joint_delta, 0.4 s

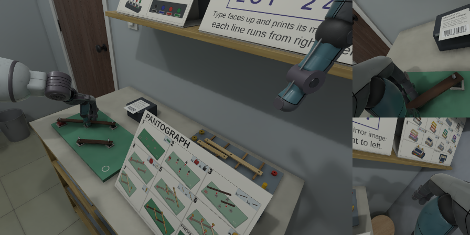R joints 149 38 -81 116 -91 115 -78, 590 -99 522, 0 -1 -100, 87 -50 0, 119, tips 21 -14 152, 30 130 154, 6 130 155. L joints 118 112 -108 123 44 -63 78, 429 681 52, -3 -3 -100, -61 -79 4, 16, tips 21 -39 153, 34 -76 154, 9 -74 154. Torso joints 432. Base. Camera 334 -136 609, 48 66 -58, 83 -56 6

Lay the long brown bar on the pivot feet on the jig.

Rt500500500 L498504484507461516525485t499492498i499503499m500505498 B500500500
